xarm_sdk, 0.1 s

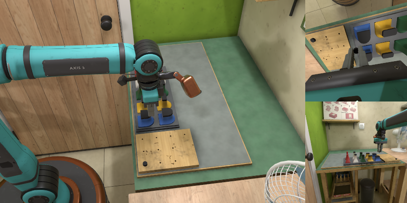R 541 41 110, 1 -1 -100, -3 100 -1, 13. Base. Camera 520 -623 823, 3 70 -71, 100 -8 -4
arm.set_servo_cartesian([541.2, 41.2, 109.9, -179.4, 0.4, -178.3])
arm.set_gripper_position(103)
base.move(0.0, 0.0, 0.0)

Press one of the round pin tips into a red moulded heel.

arm.set_servo_cartesian([535.0, 107.5, 119.8, -180.0, 0.3, -178.3])
arm.set_gripper_position(0)
base.move(0.1, 0.0, 0.0)
